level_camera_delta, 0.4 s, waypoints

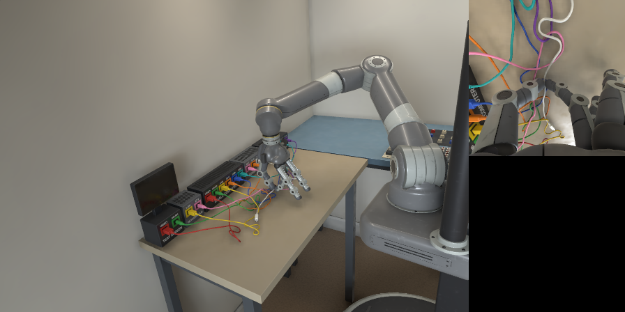R 73 616 1105, 0 100 0, 79 0 -61, 0, tips 0 -17 175, 30 111 168, 0 6 178, -30 108 170. Base. Camera 653, -5 40 92, 99 13 0

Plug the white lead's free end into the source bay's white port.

R510470505500500500500t500513495i500492505m500479489r500498501 B500500500
